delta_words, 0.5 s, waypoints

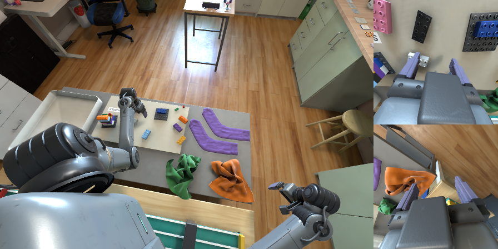R 423 716 -11, 0 100 0, 60 0 -80, 94. L -318 835 491, 0 100 0, 95 0 -31, 77. Base. Head 53 64. Camera 910, 0 90 44, 100 0 0

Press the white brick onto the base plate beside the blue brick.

R right 0 L left 63 down 14 near 23 cw 5 B500500500
